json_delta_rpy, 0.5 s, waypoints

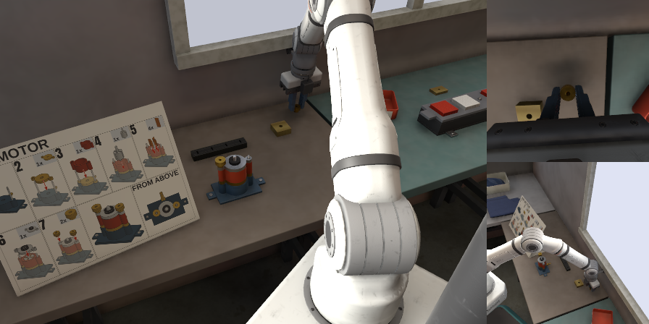R 506 -493 42, 13 -8 -99, -44 -90 1, 24. Camera -44 389 698, 50 -57 -65, -77 -64 -3

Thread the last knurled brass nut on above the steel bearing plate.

{"arm": {"position": {"x": -17.1, "y": 71.4, "z": 55.8}, "rotation": {"roll": 0.2, "pitch": 4.9, "yaw": 34.4}, "grip": 0.00}}
